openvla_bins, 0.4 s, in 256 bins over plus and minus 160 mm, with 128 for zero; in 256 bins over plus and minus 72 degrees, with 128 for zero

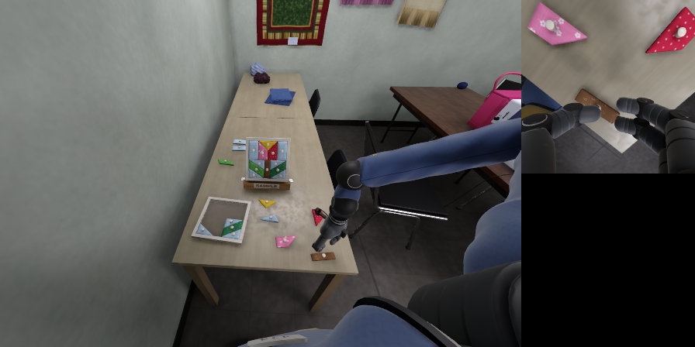R 265 286 791, 0 73 69, 81 -41 43, 20, tips 0 -22 159, 15 21 160, -15 20 160. Base. Head -17 43. Camera 816, -1 -73 -69

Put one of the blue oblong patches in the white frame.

127 128 129 128 128 128 33 128 128 128 128 128 128 128 128 128 158 136 142 128 128
